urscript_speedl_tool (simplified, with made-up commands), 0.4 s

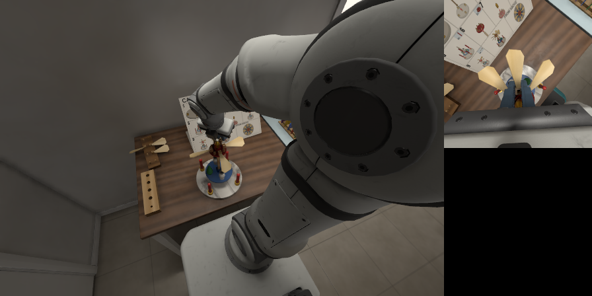R -3 463 433, 18 93 32, 91 -2 -42, 11. Base. Camera 728, 0 78 63, 100 0 0

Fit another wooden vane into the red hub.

speedl(in_tool([-0.012, 0.000, 0.030, 0.00, 0.00, 0.00]), a=5)
rq_move(240)
set_base([0.000, 0.000, 0.000])
